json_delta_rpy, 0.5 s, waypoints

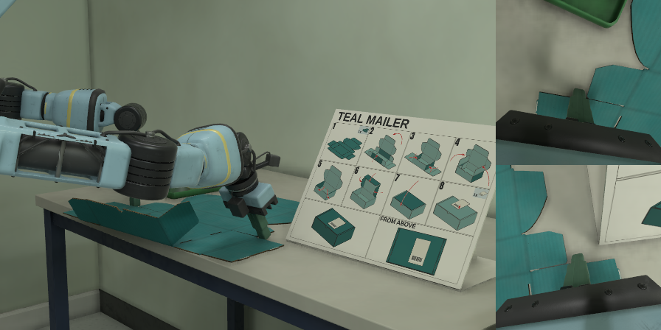R 738 -100 795, 45 13 -88, 30 -95 1, 0. L 610 318 792, 2 0 -100, 32 -95 1, 0. Base. Camera -49 -1476 1235, 47 86 -18, 88 -48 -1

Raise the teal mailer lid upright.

{"right": {"position": {"x": -35.2, "y": -44.3, "z": -1.0}, "rotation": {"roll": -3.9, "pitch": 12.4, "yaw": -5.2}}, "left": {"position": {"x": -2.9, "y": -37.2, "z": -3.1}, "rotation": {"roll": -0.1, "pitch": 0.8, "yaw": -5.0}}, "base": {"forward": 0.5, "left": 0.3, "turn_left": 0.0}}
